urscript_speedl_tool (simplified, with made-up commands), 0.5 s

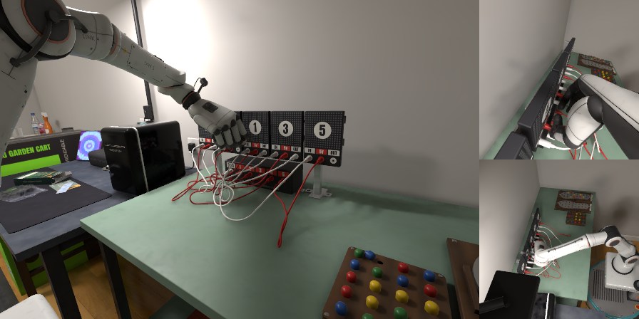R -30 180 776, 24 91 33, 79 1 -61, 4, tips 25 48 154, 25 85 157, 9 62 105, -14 57 93, -31 56 85. Base. Camera 1097, -2 28 96, 100 6 0

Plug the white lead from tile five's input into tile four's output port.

speedl(in_tool([-0.041, -0.004, -0.031, -0.07, 0.04, -0.08]), a=5)
rq_move(250)
set_thumb([0.000, 0.000, 0.000])
set_index([0.000, 0.000, 0.000])
set_middle([0.000, 0.000, 0.000])
set_ring([0.000, 0.000, 0.000])
set_little([0.000, 0.000, 0.000])
set_base([0.000, 0.000, 0.000])
